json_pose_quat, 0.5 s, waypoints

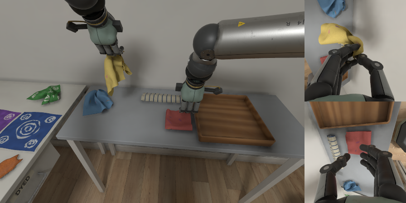R 602 -93 145, 34 0 -94, -94 0 -34, 24, tips 0 -22 145, 23 19 146, 0 20 147, -23 20 147. L 638 183 354, 65 1 -76, 76 -1 65, 0, tips 0 6 145, 23 1 144, 0 -11 150, -23 2 144. Base. Camera 139 8 550, 75 7 -65, 9 -100 0
{"right": {"position": [0.602, -0.093, 0.145], "rotation": [0.121, -0.696, 0.697, -0.122], "gripper": 0.024, "thumb": [0.000, -0.022, 0.145], "index": [0.023, 0.019, 0.146], "middle": [0.000, 0.020, 0.147], "ring": [-0.023, 0.020, 0.147]}, "left": {"position": [0.638, 0.183, 0.354], "rotation": [0.240, 0.665, 0.663, 0.247], "gripper": 0.000, "thumb": [0.000, 0.006, 0.145], "index": [0.023, 0.001, 0.144], "middle": [0.000, -0.011, 0.150], "ring": [-0.023, 0.002, 0.144]}, "base": [0.000, 0.000, 0.000]}

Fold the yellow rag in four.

{"right": {"position": [0.602, -0.094, 0.145], "gripper": 0.025, "middle": [0.000, 0.020, 0.146], "ring": [-0.023, 0.019, 0.147]}, "left": {"position": [0.636, 0.183, 0.354], "thumb": [0.000, -0.008, 0.138], "middle": [0.000, 0.005, 0.143], "ring": [-0.023, 0.002, 0.143]}, "base": [-0.001, 0.001, 0.000]}
